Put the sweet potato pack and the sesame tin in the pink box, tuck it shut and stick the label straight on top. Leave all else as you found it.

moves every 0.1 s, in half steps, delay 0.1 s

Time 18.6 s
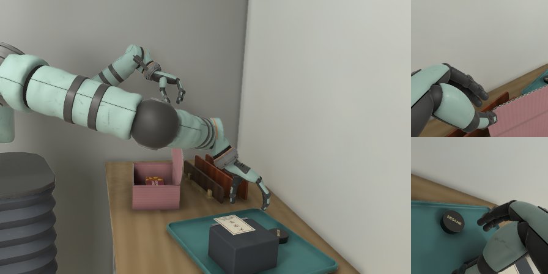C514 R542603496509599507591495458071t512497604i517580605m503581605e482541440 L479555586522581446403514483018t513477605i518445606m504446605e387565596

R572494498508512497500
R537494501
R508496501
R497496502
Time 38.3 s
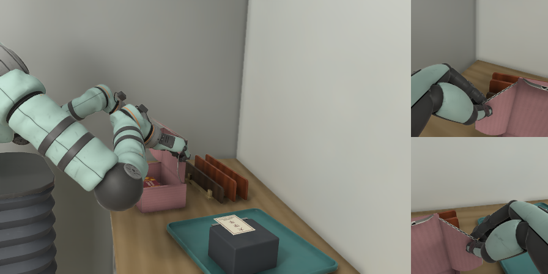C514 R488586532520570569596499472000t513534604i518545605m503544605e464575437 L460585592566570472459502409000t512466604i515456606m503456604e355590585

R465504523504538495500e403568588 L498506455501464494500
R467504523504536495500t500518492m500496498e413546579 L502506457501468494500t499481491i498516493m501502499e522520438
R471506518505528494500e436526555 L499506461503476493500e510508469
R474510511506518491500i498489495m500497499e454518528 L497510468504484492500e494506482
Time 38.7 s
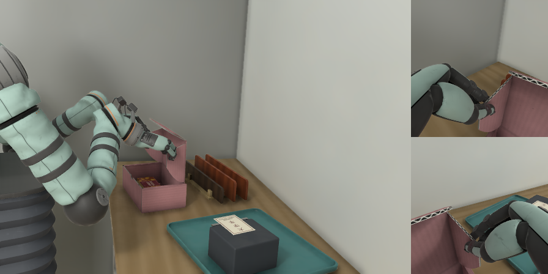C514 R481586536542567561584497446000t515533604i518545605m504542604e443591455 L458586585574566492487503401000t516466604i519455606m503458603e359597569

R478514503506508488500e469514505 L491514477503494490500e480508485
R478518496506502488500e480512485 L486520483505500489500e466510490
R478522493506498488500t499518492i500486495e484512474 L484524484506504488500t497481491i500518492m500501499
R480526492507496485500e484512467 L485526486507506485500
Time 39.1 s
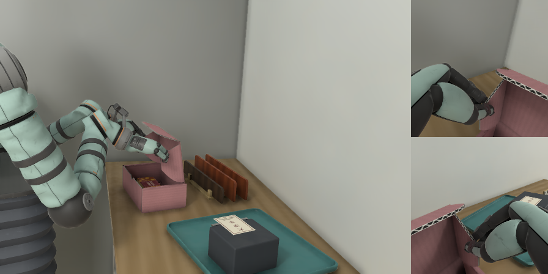C514 R477589536552560560579493439000t515533604i516545604m503542604e435594457 L456589581580560502496507400000t515467604i516454606m504457604e354599565

R480532489507492483500t499518492i501488495e485512459 L484532487508510484500
R480536489506490481500e489510454 L484538487511514485500
R483540490504488482500e492508457 L486542488511514487500m500500501
R485540493504488488500e491506463 L487544489509514491500m500503499
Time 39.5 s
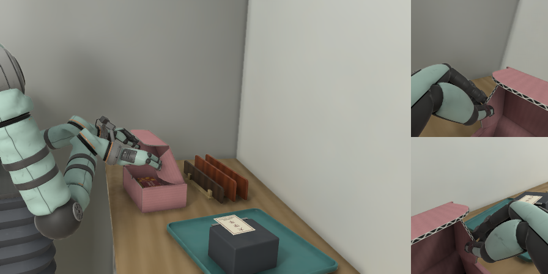C514 R472595534557549565580485442000t515533604i517546605m503542604e432597448 L451594579587549502493516401000t514467604i517455606m504457603e342598569

R489536495501490494500t497518492e486506473 L491540491505512497500
R492530499499492498500e483504480 L495534493501510502500
R496518501498494501500e490502490 L501522494
Re498500497
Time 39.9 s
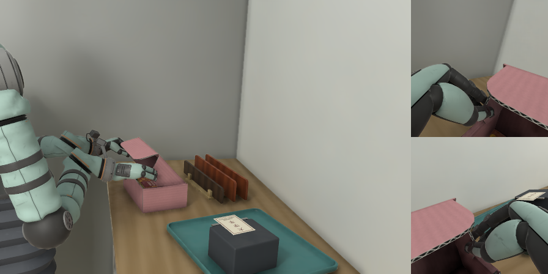C514 R470602532557544569582479446000t515533604i518547605m503542604e429598442 L448601578590544498488521403000t513468605i517455606m504458603e335596572

L507508495
hold
Rt497517492i499488495m501499499 Lt498483494i500513495m500501499
Rt496513495i499491497m501500500 L504506495t499494499i500504499m500501500
Rt495510496i499492498m500501501 Lt500500499i499500500m500499500
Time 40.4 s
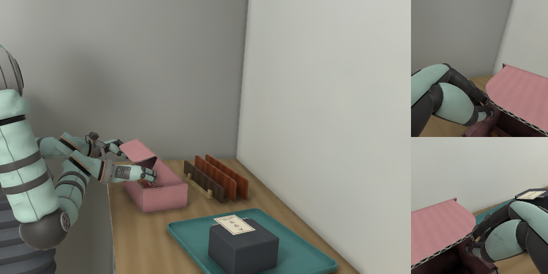C514 R469603532557544569582479446000t514533604i518547605m504542604e428598442 L448602578590544498488521403000t513469605i518455606m504459603e334596572

Rt495508497i499494498m500501501 L505504497t500501500i498499500m500498501
Rt496507497 Lt500501499i499499499m500497500
Rt497506498i500495499m500501500 Lt499501499i500498499m500496500
Rt498505498i500496499m500499499 L499502498501502502500t499504499i500493499m500493500
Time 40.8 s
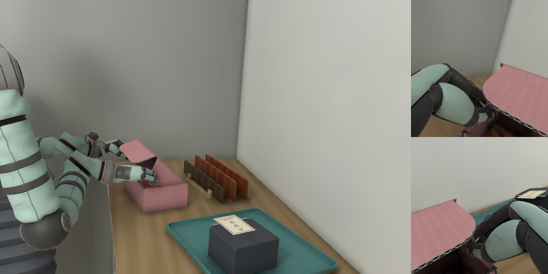C514 R470603532556545570582480447001t513532605i518547605m504543605e428598442 L448602577590544497487520403004t514472605i517453607m504457603e334596572

L489498498t499511499i500487498m500488501
Ri500497499 L476494500t499514500i500481498m500483502
L463482514t500517500i501480498m500481502
L456470528t500517500i501483500m500480501
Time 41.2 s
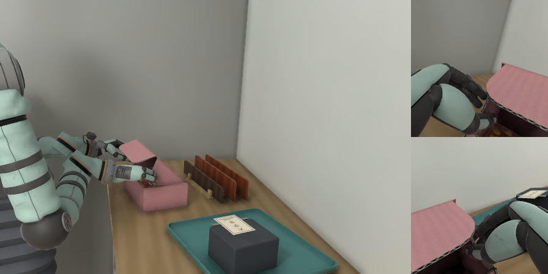C514 R470603532556545570582480447002t513530605i518546605m504543605e429598442 L444602578589545496486521403030t512482604i517437604m504442605e329595573

Rt498506498 L465450537t500518500i501486501m500481500e469476539
L479434537501502504500t500516500i500488501m500483500e486472549
L495428521504510512500t500510500e509472555
L509430499508518521500e530472560
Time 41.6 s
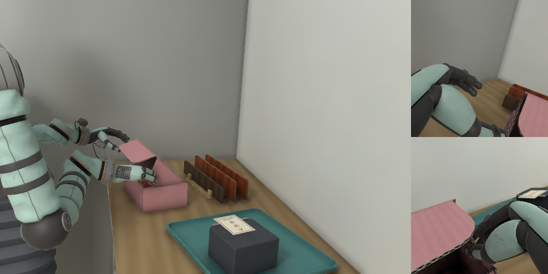C514 R469603533556545570583480447002t513530605i518546605m504543605e429598442 L438592585588546496484520403068t512501605i518420605m504422606e325590580

L517442476510528532500e551468565
Ri499498499 L520458459515536541500e566462566
L524470451515540546500e583462559
L532478448515542548500e602462548
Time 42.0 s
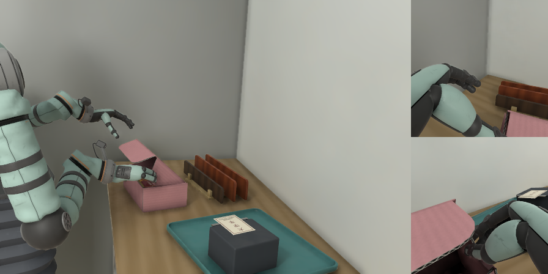C514 R469603533556545570583480447002t513530605i518546605m504543605e429598442 L440581580573566484461522411077t512506605i517416605m504416606e335583594

L539484445513542550500e619460536
L546488443513542550500e625454521
L550492440515544548500
L555498439515542548500
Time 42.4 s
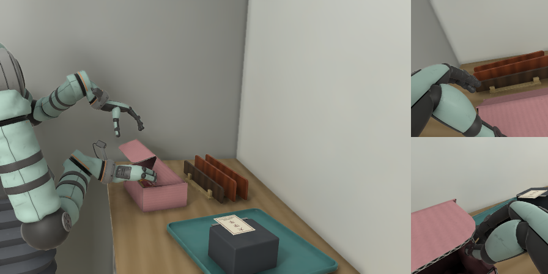C514 R469603533556545570583480447001t513530605i517546605m504543604e428598442 L449578567532592475426507434077t512505605i517416605m504416606e367572602

L551508444513536542500
L542518453509530533500
L527526469505520521500
L514528482503510510500
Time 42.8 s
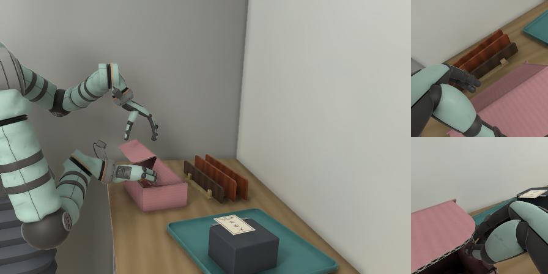C514 R470603533556545570583480447002t513530605i517546605m504543604e428598442 L458581557499598480412489453077t512505605i517416605m504416606e384565599

L504516492501504504500
L499504498
hold
hold
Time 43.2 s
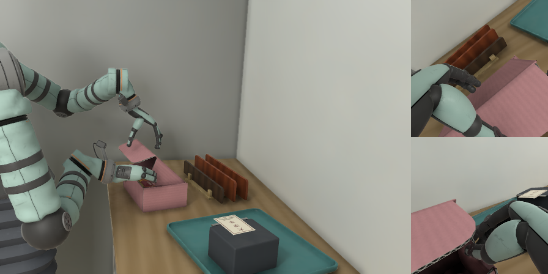C514 R470603533556545570583480447002t513530605i517546605m504543604e428598442 L460586555493598481411485457077t512505605i517416605m504416606e387565596

R496498498t499504499i500499500 L496504501
Rt500501500e489504498 L493512505
R496498498t500499500i500501500m500501500 L492516506500498500500
Rt500499500i500501500m500502500 L491514504
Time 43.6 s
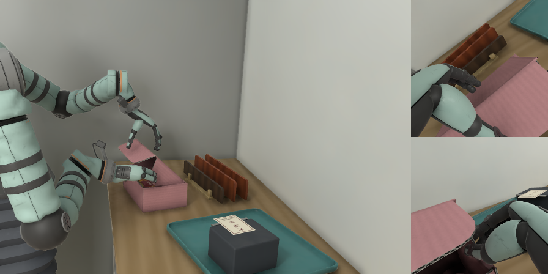C514 R469603533555545570583480447002t513530605i517546605m504543604e427599441 L460587556493598481411485457077t512505605i517416605m504416606e386566596

Rt499498500i500502500m500503500 L494508502
R498498497t499497500i500502500m500503500
R490496493t499494500i500506500m500508501
R482494486t500496500i500507500m500509501e479506488
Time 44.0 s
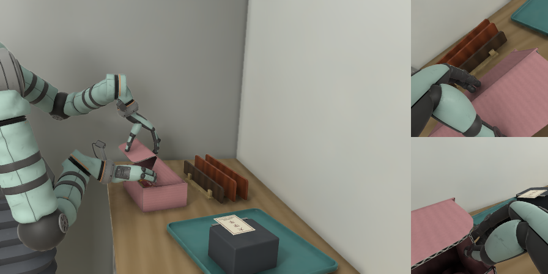C514 R469603532555545570583480448007t513528605i518549605m504545604e427599441 L459590556493598481411485457077t512505605i517416605m504416605e384567597

R480492472i500505500e467508474
R482488457e461508459
R489488439e458504444
R497486431e458498437
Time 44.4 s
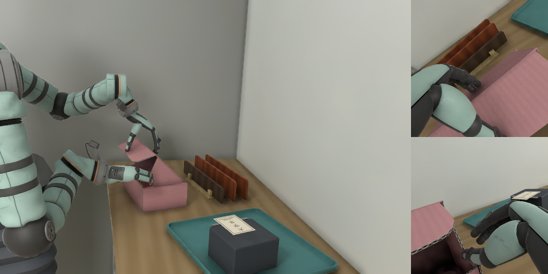C514 R465602526555546570583480448018t513524605i518555605m504554605e420600435 L459590556493598481411485457077t512505605i517416605m504416605e384567597

R503486434e461494442
R505490448e469494453
R504494470e481496474
R500496490
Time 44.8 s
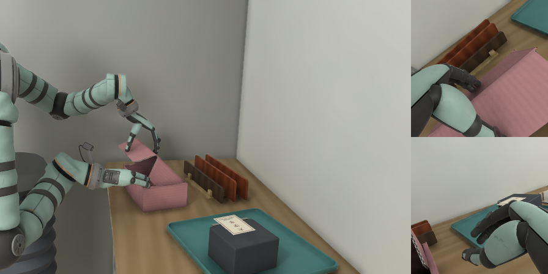C514 R466600513555545570583480448018t513524605i518555605m504554605e412599423 L459590556493598481411485457077t512505605i517416605m504415605e384567597

Lm499501499
hold
hold
Lm500501500
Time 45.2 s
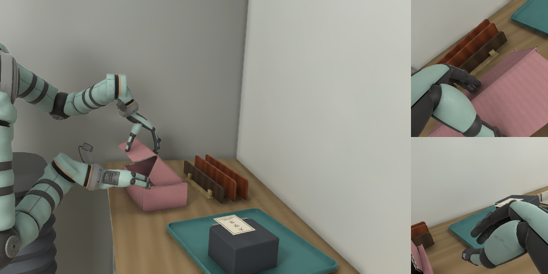C514 R466600511555545570583480448018t513524605i518555605m504554605e411599422 L459590556493598481411485457077t512505605i517416605m503416604e384567597

L497498500t500495500i500506500m500502501
L497500500t500489500i500512500
L497502500t500489500i500506501
Lt500489500i500498500
L497500500502500496500t500489500
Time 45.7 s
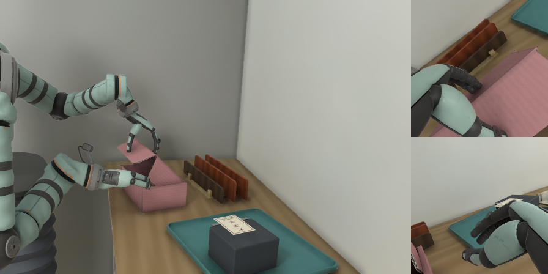C514 R466600511555545570583480448018t513524605i518555605m504554605e411599422 L459590556493598481411485457066t513498605i517421605m503417605e384568597

L497502500504500492500t500496500i500507500m500503500
L497504500506500488500t500497500i500509500
L496504498507500485500t500497500i500510500m500505500
L496504498508500484500t500495500
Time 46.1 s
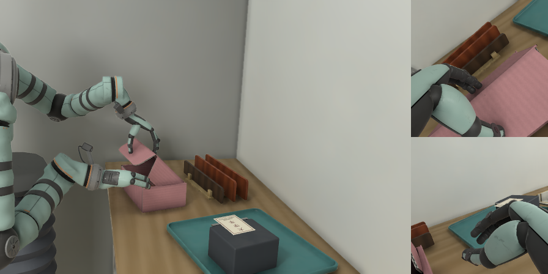C514 R466600511555545570583480448018t513524605i518555605m504554605e411599422 L459591556499599484410492456062t513495605i518422605m503418605e382569596

L496506498508500484500t500494500m500503500
L496506498508500484500t500493500i500506500m500503500
L496506498507500485500i500507500
L496504498507500485500t500494500m500503500
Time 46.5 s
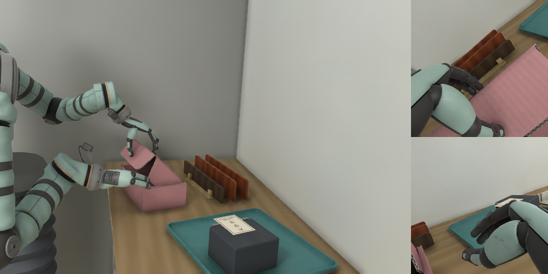C514 R466600511555545570583480448018t513524605i518555605m504554605e411599422 L459592556512599490410507456057t513493605i518425605m503422605e377573596

L497504500508500484500i500507500m500503500
L499506498508500484500t500494500i500507500
L499506498507500485500i500507500m500503500
L497506500506500484500t500494499i500507500
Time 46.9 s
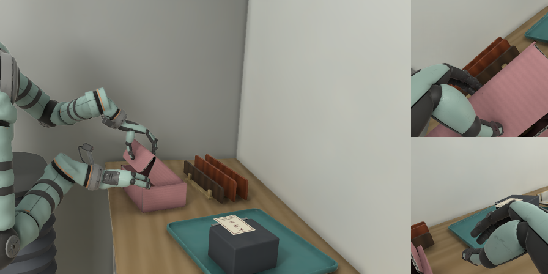C514 R466600511555545570583480448018t513524605i518555605m504554605e411599422 L459593557522597496412518457052t513491605i518427605m503424605e374575596

L500504500507500483500m500502500
L500504500508500484500t500494500i500507500m500502500
L500504500508500484500
L500506500508500484500t501494500i499507500m500503500
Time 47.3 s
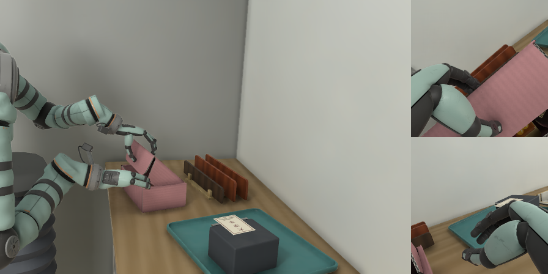C514 R466600511555545570583480448018t513524605i518555605m504554605e411599422 L459594557534594501415531458048t513488604i518430605m503427605e371576596

L500506500507500483500
L499510498509500481500
L493516497511500480500t501494500i500506500m500502500
L490520497511500477500
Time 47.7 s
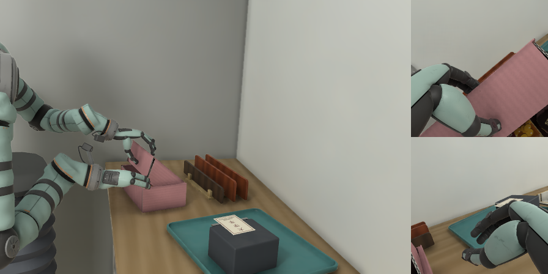C514 R466600511555545570583480448018t513524605i518555605m504554605e411599422 L460596557546589507419544461043t513486605i517433605m503429605e367578596

L489524495511500477500
L491524494509500479500e481512494
L492522496511500480500e487510495
L496516498507500485500e489508495
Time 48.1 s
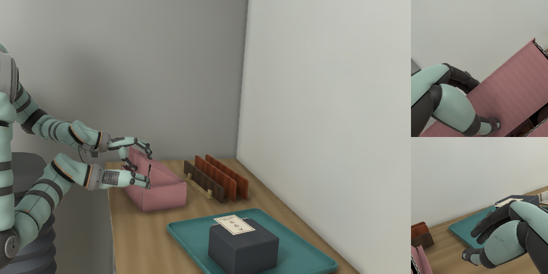C514 R466600511555545570583480448018t513524605i518555605m504554605e411599422 L458600556560579513428560465040t513485605i518433606m503430605e362581595

Le495504496
L500502500
hold
hold
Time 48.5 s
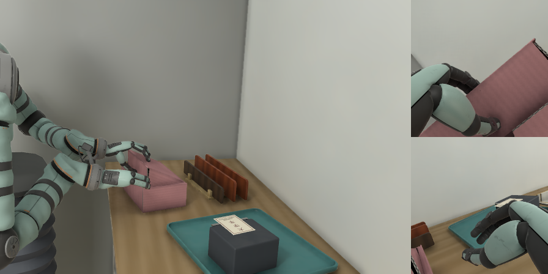C514 R466600511555545570583480448018t513524605i518555605m504554605e411599422 L458602556565575516432566467040t513485605i518433606m503430605e360582594

hold
L502498499e488516484
Le463542455
Lt500494499i500508499m500503500e446558428
Le445560412
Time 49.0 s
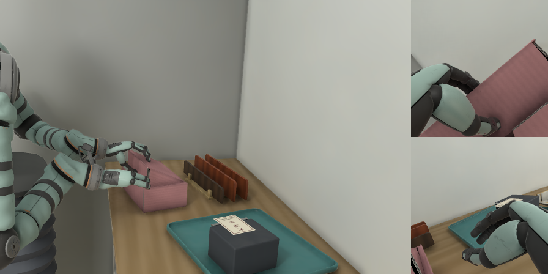C514 R466600512555545570583480448018t513524605i518555605m504554605e411599422 L458602556564575515432565467041t513485605i518433606m503430605e353590585

Le451554403
Le456546394
Le465536388
Le476524397
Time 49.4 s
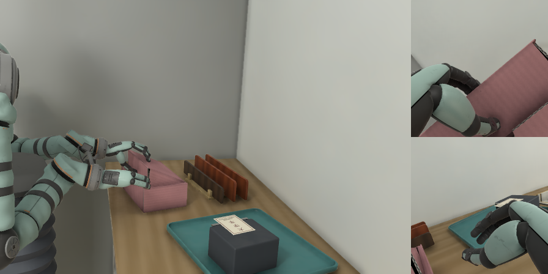C514 R466600511555545570583480448018t513524605i518555605m504554605e411599422 L458602556564575515432565467039t513485605i518434605m503432605e346598569

hold
hold
hold
R518496494487510502500t500498500i500502501m500502500 L497498500492498513500t501496500i500505500m500501500e512498506
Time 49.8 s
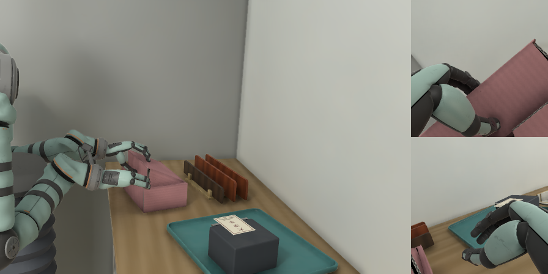C514 R466600511555545570583480448018t513524605i518555605m504554605e411599422 L458602556564575516432565467039t513485605i518434605m503432605e343601556

R538494488475522506500 L496496498487498526500t500499500i500501500m500501500e527496518
R554490486465532510500i500501500 L493502497486498532500t500501500i500499500m500499500e532496521
R564490484458538513500 L491508494485498530500i500499500m500499500e530496518
R568492481455540512500 L491516494489500523500t500500499i500499500m500499500e518496519
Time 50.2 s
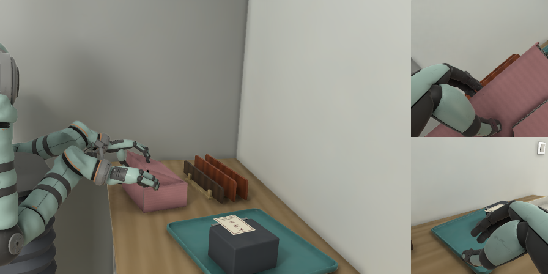C514 R474599509562558553575474440021t513522605i518556606m504556605e410601431 L456603555552585510423551461044t513488605i518431606m503430606e348601559

R569492480453542514500 L492524496495500513500t500502500e502496513
R569492480452544515500e541486599 L492528496497500507500t500502500
R569492480453542514500e567478585 L493528497
R572492481453542514500e583470571 L497524500i500501500
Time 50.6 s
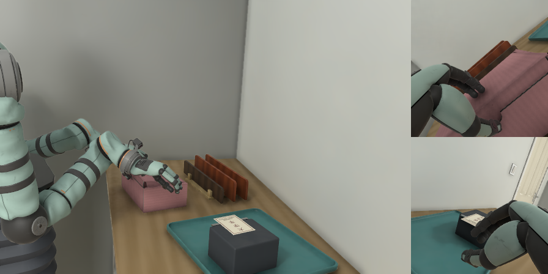C514 R489599503565576508558457431021t513522605i518556605m504556605e415600453 L454608554541591506418540459047t513488605i518431606m503427606e349600562

R575492481453542514500e586458566 L499516498
R573492482455540512500e584450560 L499508498
R569494480456538511500e576444559 L497504500m500504500
R559494483463534509500e565444554 L497488500
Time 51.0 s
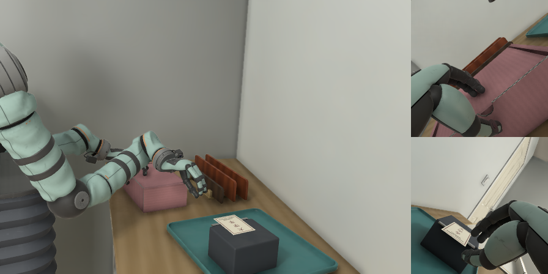C514 R506598498551576460541438434021t513522605i518556605m504556605e434591468 L454611554542591506418540459048t513488605i518431606m503425605e348600562

R547496486471526508500e551448545 L499468498m499506500
R526496491485514506500 L504446502498508501500t500502500
L511436509497516502500m500502500
L525438521495530503500
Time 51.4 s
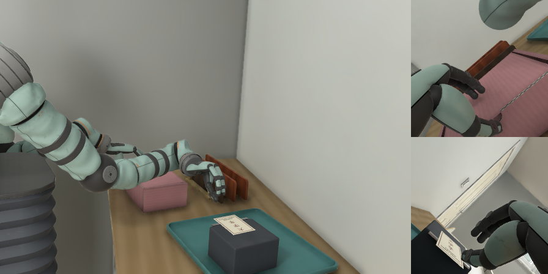C514 R516597494536567435533426442021t513522605i518556605m504556605e445581478 L455603554540591503416538462046t513489605i518431606m503430605e352599564

R496498498 L542446532492542503500
L556458541491552504500
L564470548489558505500
L565484550489558505500
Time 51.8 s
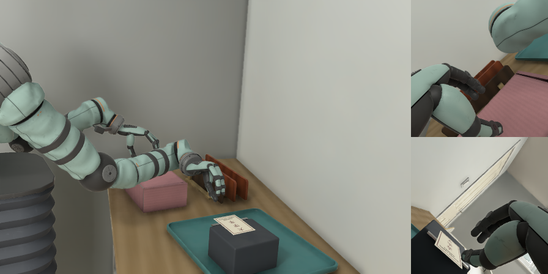C514 R515597494536567435533426441021t513522605i518556605m504556605e445581478 L463594560536592488407535486046t513490605i518431606m503431605e361591582

L561496548489554505500e561414572
L552504542491546504500e560438533
L542506532494536502500
L523504515496520501500
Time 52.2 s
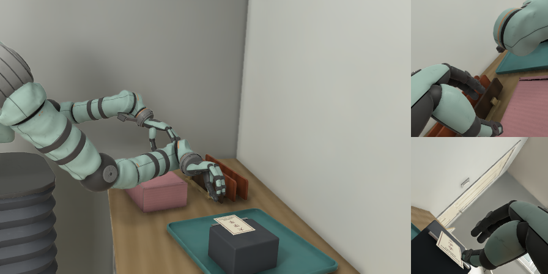C514 R516597494536567435533426441021t513522605i518556605m504556605e445581478 L476594570523592468407531522046t513490605i518431606m503431605e374573598

hold
hold
hold
hold
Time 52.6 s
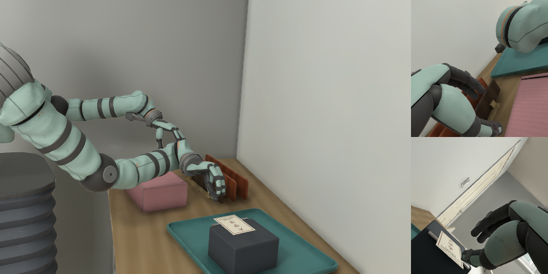C514 R515597494536567436533426441021t513522605i518556605m504556605e445581478 L479594572519591464410531530046t513490605i518431606m503431605e378570598

hold
hold
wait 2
R501520487 L498498497
R505544477
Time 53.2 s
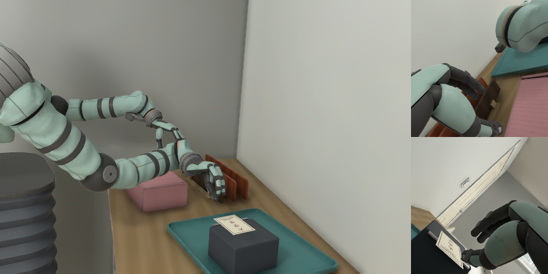C514 R516597494536567435533426441021t513522605i518556605m504556605e445581478 L479595572519591465410531530046t513490605i518431606m503431605e378571598

R511544470
R514532468 L500496497
R511516470500502500500
R508502477
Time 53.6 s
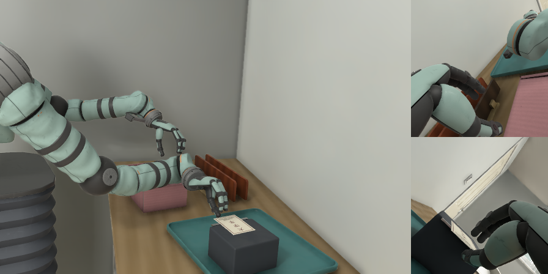C514 R518607489536567435533426442021t513522605i518556605m504556605e446582475 L479595572519591465410531530046t513490605i518431606m503431605e378571598

R504496488
R499496496
hold
hold
R499498496t500507500i500495500m500495500
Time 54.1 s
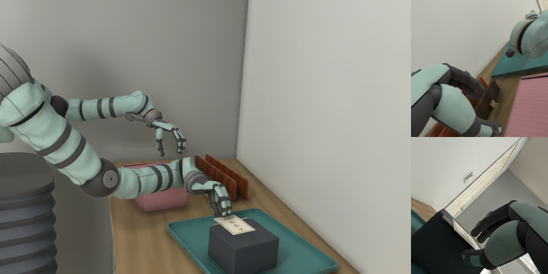C514 R519607486536567435532426441021t513522605i518556605m504556605e446583473 L479595572520591465410531530046t513490605i518431606m503431605e378571598

R501498494
Rt500507500i500495500m500494500
Rt500507500i500495500m500494500
Rt500506500i500495500m500494500
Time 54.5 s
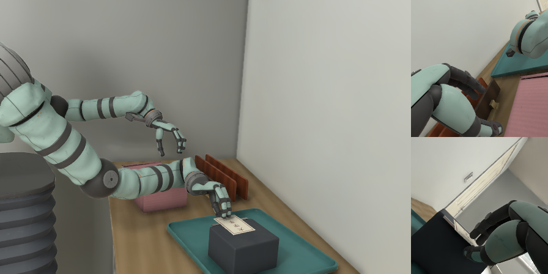C514 R520608485536567435532426441011t513528605i518552605m504551606e447583473 L479595572519591465410531530046t513490605i518431606m503431605e378571598

Rt500507500i500495500m500494500
Rt500504499i500494500m500499499
R498496497t500502499i500494500
R499490496t501510497i500496498m500495498
